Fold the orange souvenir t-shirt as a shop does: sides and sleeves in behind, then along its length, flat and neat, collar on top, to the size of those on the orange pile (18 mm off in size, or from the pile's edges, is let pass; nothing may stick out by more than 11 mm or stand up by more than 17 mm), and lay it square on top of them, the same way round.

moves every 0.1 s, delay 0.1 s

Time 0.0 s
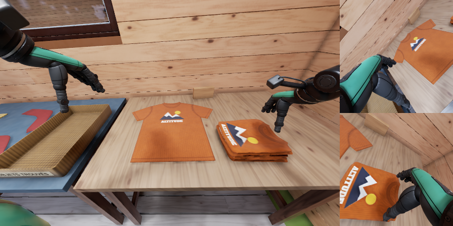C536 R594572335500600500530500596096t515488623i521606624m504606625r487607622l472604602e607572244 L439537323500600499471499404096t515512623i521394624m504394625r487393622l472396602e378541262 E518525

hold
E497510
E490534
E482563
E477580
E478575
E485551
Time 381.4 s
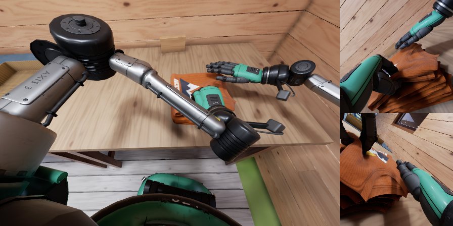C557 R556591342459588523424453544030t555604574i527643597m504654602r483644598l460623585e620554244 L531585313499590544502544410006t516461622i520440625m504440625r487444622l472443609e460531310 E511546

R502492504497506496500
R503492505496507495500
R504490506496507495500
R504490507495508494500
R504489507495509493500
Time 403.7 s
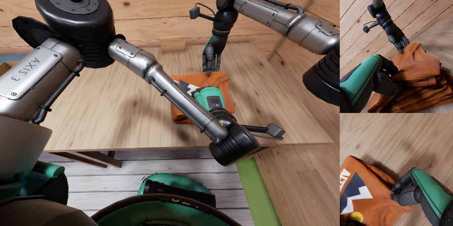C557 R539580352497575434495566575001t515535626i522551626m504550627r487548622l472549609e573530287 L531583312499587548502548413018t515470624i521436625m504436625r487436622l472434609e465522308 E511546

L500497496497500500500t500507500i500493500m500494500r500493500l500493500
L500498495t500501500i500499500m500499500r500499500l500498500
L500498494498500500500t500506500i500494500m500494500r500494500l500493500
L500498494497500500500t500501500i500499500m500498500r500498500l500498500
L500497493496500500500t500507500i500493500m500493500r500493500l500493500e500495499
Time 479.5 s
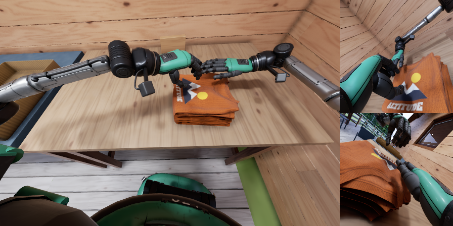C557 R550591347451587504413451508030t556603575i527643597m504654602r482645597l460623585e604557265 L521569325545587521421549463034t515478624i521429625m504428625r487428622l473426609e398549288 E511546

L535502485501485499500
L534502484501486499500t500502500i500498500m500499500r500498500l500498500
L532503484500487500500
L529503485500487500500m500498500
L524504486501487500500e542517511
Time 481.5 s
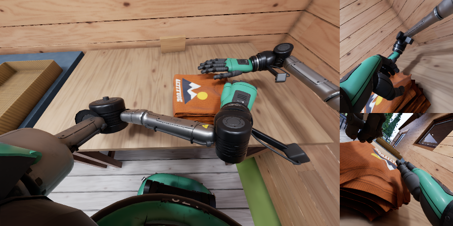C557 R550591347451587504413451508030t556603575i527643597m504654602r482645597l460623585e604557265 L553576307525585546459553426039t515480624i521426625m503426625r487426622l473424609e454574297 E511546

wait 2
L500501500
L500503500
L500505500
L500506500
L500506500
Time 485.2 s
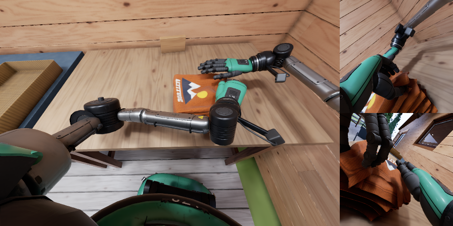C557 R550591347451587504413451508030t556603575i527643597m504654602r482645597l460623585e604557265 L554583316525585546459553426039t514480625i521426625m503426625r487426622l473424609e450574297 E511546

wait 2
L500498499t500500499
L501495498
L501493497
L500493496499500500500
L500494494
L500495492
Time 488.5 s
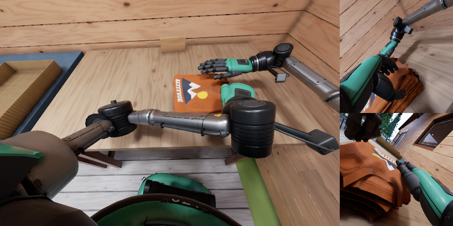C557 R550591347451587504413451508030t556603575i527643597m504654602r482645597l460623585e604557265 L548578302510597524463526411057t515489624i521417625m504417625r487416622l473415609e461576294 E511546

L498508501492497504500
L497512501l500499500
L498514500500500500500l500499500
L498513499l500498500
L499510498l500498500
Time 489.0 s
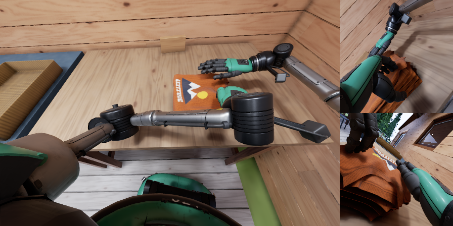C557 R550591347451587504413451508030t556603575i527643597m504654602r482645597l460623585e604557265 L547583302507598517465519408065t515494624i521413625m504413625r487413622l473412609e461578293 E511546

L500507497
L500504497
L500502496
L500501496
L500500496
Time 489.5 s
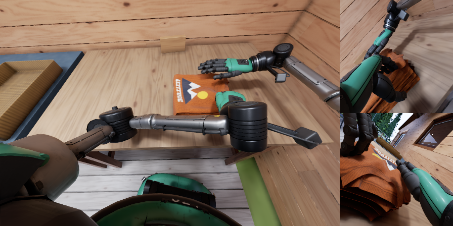C557 R550591347451587504413451508030t556603575i527643597m504654602r482645597l460623585e604557265 L547586301507598517465519408066t515494624i521413625m504413625r487413622l473410609e460579292 E511546

L500500497
L500500497
hold
L500499498
hold
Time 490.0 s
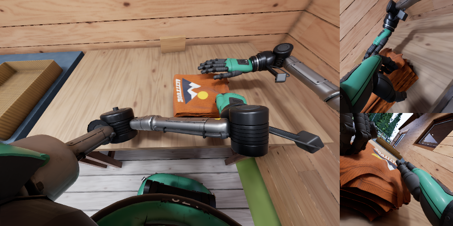C557 R550591347451587504413451508030t556603575i527643597m504654602r482645597l460623585e604557265 L547586300507598517465519408066t515494624i521413625m504413625r487413622l473410609e461579291 E511546

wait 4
L500500499
L500500498
L500500497
L500499496
L500499496
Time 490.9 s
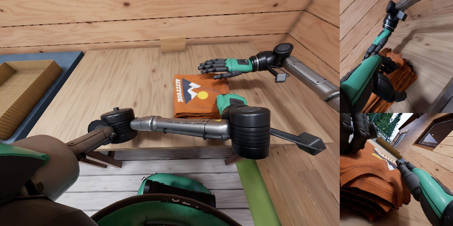C557 R550591347451587504413451508030t556603575i527643597m504654602r482645597l460623585e604557265 L547586299507598517465519408066t515494624i521413625m504413625r487413622l473410609e461579291 E511546

L500497496
L499494497
L499490497
L499488498e505494504
L499486499e504489508
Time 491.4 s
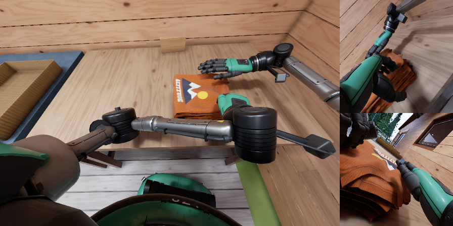C557 R550591347451587504413451508030t556603575i527643597m504654602r482645597l460623585e604557265 L547582297507598518465519408066t515494624i521413625m504413625r487413622l473410609e463578292 E511546

L500485499e501471522
L499484499e497453532
L497485500e496457528
L496486501e498473515
L498488499e501485507
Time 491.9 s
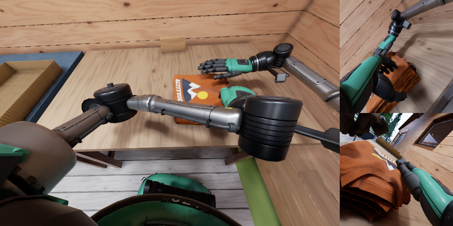C557 R550591347451587504413451508030t556603575i527643597m504654602r482645597l460623585e604557265 L546575297507598518465519408066t515494624i521413625m504413625r487412622l473411609e462562302 E511546

L499489500e501488505
L499494499e501493503
L499498500
hold
hold
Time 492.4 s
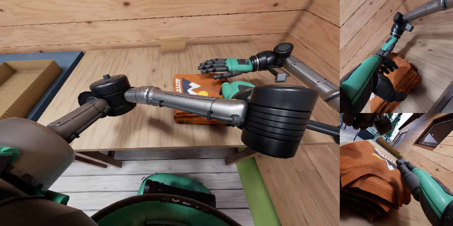C557 R550591347451587504413451508030t556603575i527643597m504654602r482645597l460623585e604557265 L545573297507598518465519408066t515494624i521413625m504413625r487412622l473411609e462559304 E511546

hold
R501497500500501499500 L499499501501501500500e496496502
R503496501 L499498502501503499500t500501500i500499500m500499500r500499500l500499500e492492505
R504494503500502498500 L498496504502504498500e488489506
R503494503499502498500 L497496504502505498500t500502500i500498500m500498500r500498500l500498499e486489507
R503491503499502498500 L495495505503506498500e483488506
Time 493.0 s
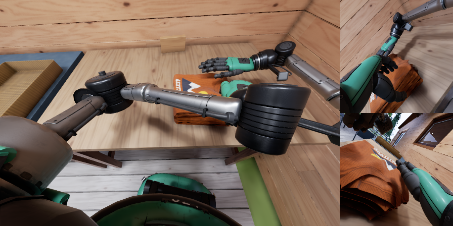C557 R552589348453588505412453509030t556603575i527643597m504654602r482645597l460623585e605555265 L545572298509598519462521410067t515494624i521412625m504412625r487412622l473410609e458555306 E511546

R504492503499503498500 L494496506503506498500t500502500i500498500m500498500r501498500l499498499e481490506
R505491504500503498500 L493496507503507498500l500499500e478493504
R505491504500503498500 L492496508503507498500t500502500i500498500m500498500r500498500l500498500
R504490504500503498500 L490495508504508498500t500502500r500498500
R504490504500504497500 L488495509504509497500t500502500i500498500m500498500r500498500l500499500
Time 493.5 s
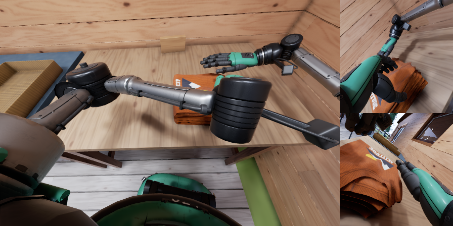C557 R554585350456590506411456514030t556603575i527643597m504654602r482645597l460623585e606553265 L542570302515596523452527416072t515497624i521410625m504410625r488409622l473407608e447552308 E511546

R504489504500504497500e505490499 L486494509504510497500t500502500i500498500m500498500r500498500l499498499
R504488504500505497500 L484494510504510497500t500502500i500498500m500498500r500498500l499497499
R503489504499505497500 L483495511505510497500t500503500i500498500m500497500r500497500l500497499
R501490504499505497500 L482495512505510497500i500498500l500498499
R500490505498507496500 L480495513505510497500t500503500i500497500m500497500r500497500l500498499
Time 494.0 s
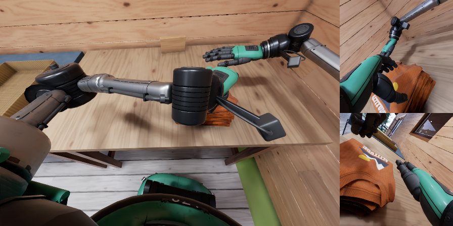C557 R556580352462592509411461522030t556603575i527643597m504654602r482645597l460623585e608549264 L535567307524593527440536428078t515500624i521407625m504406625r488406622l472404607e428552305 E511546

R499489505497510494500 L479495514505511496500
R499488504496513492500 L476495514504512496500t500504500i500496500m500496500r500497500l499496498
R498488503495515491500 L473495515503512497500t500502500i500498500m500498500e447487474
R497488503495516491500 L469495516502513497500t500504500i500496500m500496500r500496500l499494497e447482468
R497489504495516491500 L466496518502513496500t500502500i500498500l499495498e448480462
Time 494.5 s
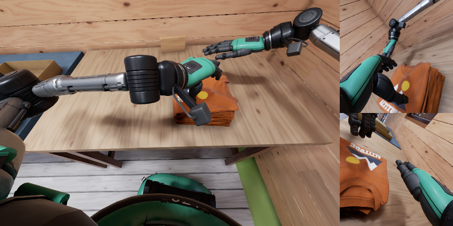C557 R556575355475596509413474542030t556603575i527643597m504654602r482645597l460623585e611542263 L524565314534590528430544444087t515504624i521402625m504402625r488402622l473405607e403547294 E511546

R497490504495516491500 L463496518502513496500t500505499i500497500m500495500r500495500l500494497
R497490504495516491500 L461496517502513496500t500502500m500498500r500498500l500496498
R497492503495515492500 L463495516502512497500t500505499i500495499m500495500r500495499l500495497
R497493503495513492500 L465495515502511497500t500501500i500498499m500501500r500499500l499498499
R497495503495513493500e495483507 L467496515501509497500t500503499i500496499m500496500r500496500l499496498
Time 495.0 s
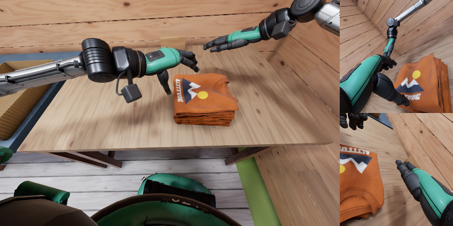C557 R555571356492600504425491566030t556603575i527643597m504654602r482645597l460623585e611534264 L506563323545586522422550462096t515510624i521397625m504397625r488396622l473399604e384537274 E511546

R497495503494515493500 L466496515501508497500
R497497503493516493500 L466496514501506497500
R496497502491517494500 L466495513501504497500
R495498503491517496500 L468495512501503497500
R495498503491517496500 L469495511501503498500
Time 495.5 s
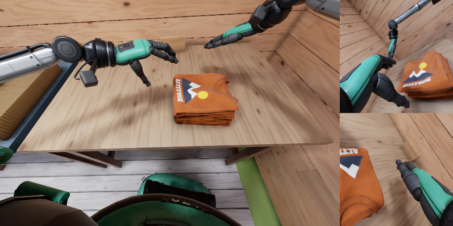C557 R554569357503600492445508583030t556603575i527643597m504654602r482645597l460623585e606527269 L489561330552583519422555471096t515512623i521394624m504394625r487393622l472396602e379533262 E511546

R495499502491515496500 L471496510501503498500
R495498502491515496500 L472497510500502498500
R494499502492514497500 L473497509500502498500
R494499502493513497500 L475496508501502498500
R495499501493512497500 L477496507501502498500
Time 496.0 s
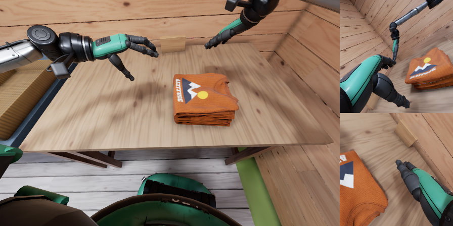C557 R551569358504597476470524592030t556603575i527643597m504654602r482645597l460623585e599524275 L475559335556581518423559475096t515512623i521394624m504394625r487393622l472396602e377531257 E511546

R495499501494511497500 L478497506
R496499501494510497500e486491507 L480498506500501499500
R496499501495509497500 L482498505500501499500
R496499501496508498500 L485498505500501499500
R496501500496506499500 L487498504500501499500
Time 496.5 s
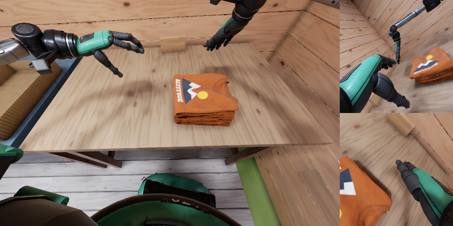C557 R549568358503594466488534593030t556603575i527643597m504654602r482645597l460623585e592521279 L465557338558579517424561477096t515512623i521394624m504394625r487393622l472396602e376530255 E511546

R498500500497504499500 L491498502
L496499501
hold
hold
hold
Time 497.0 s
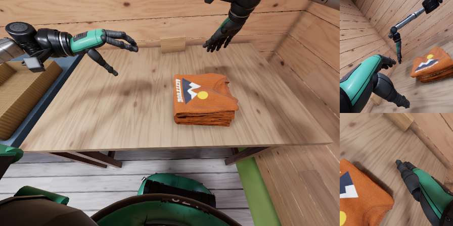C557 R548569358503593462493538592030t556603575i527643597m504654602r482645597l460623585e590520280 L462557339559579517424562478096t515512623i521394624m504394625r487393622l472396602e376530254 E511546

R503496499502499500500
R507492497503498501500
R510488495504497501500
R512486494505495501500
R514485493507494501500
R516484492507494501500
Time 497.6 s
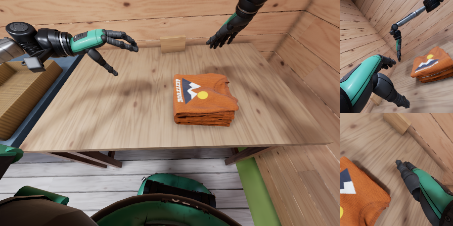C557 R552564357504595469488531594030t556603575i527643597m504654602r482645597l460623585e598519275 L462557339559579517424562478096t515512623i521394624m504394625r487393622l472396602e376530254 E511546

R517483490508494502500
R518482489508493502500
R520484488509492502500
R521485487509491502500
R521487486509491502500
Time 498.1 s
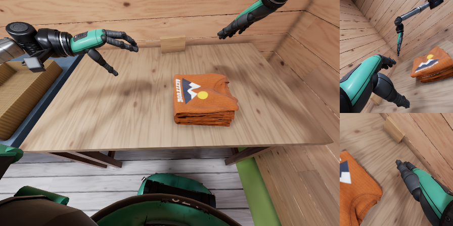C557 R561556352504599484475516595030t556603575i527643597m504654602r482645597l460623585e610520264 L462557339559579517424562478096t515512623i521394624m504394625r487393622l472396602e376530254 E511546

R521488485508492503500e523503471
R520490484508492504500
R520491484507492504500
R518492485507493503500
R517493485506493503500
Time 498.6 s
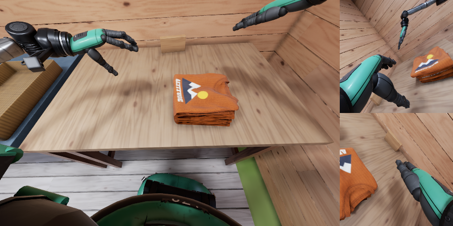C557 R571550345500600499461501592030t556603575i527643597m504654602r482645597l460623585e620522250 L462557339559579517424562478096t515512623i521394624m504394625r487393622l472396602e376530254 E511546

R515495486506494503500
R513496487505495502500
R511497490504496502500
R508498492503496502500
R504500495
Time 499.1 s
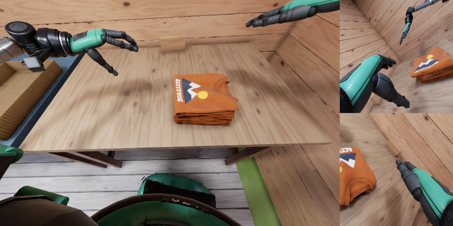C557 R578548339496600508453491588030t556603575i527643597m504654602r482645597l460623585e625525240 L462557339559579517424562478096t515512623i521394624m504394625r487393622l472396602e376530254 E511546

hold
hold
hold
hold
R501499500
hold
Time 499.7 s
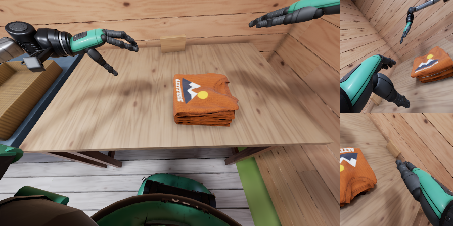C557 R579548338495599509452490587030t556603575i527643597m504654602r482645597l460623585e625525239 L462557339559579517424562478096t515512623i521394624m504394625r487393622l472396602e376530254 E511546

hold
hold
hold
hold
hold
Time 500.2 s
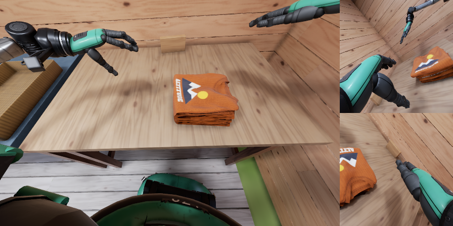C557 R579548338495599509452490587030t556603575i527643597m504654602r482645597l460623585e625525239 L462557339559579517424562478096t515512623i521394624m504394625r487393622l472396602e376530254 E511546

hold
hold
hold
hold
hold
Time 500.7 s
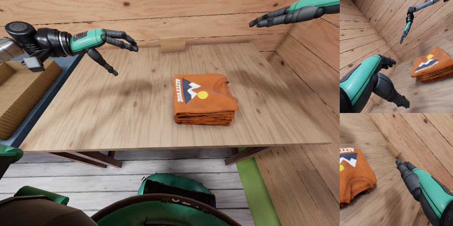C557 R579548338495599509452490587030t556603575i527643597m504654602r482645597l460623585e625525239 L462557339559579517424562478096t515512623i521394624m504394625r487393622l472396602e376530254 E511546

done
